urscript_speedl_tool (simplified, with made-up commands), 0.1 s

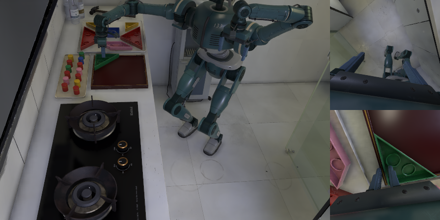R -305 984 1550, 0 100 -1, 12 -1 -99, 20. L 350 727 1209, 0 100 0, -78 0 62, 110. Base. Camera 1021, 4 67 74, 100 -6 0

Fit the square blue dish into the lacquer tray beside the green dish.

right: speedl(in_tool([0.008, -0.004, -0.120, 0.00, 0.00, 0.00]), a=5)
right: rq_move(209)
left: speedl(in_tool([0.000, 0.000, 0.000, 0.00, 0.00, 0.00]), a=5)
left: rq_move(0)
set_base([0.000, 0.000, 0.00])
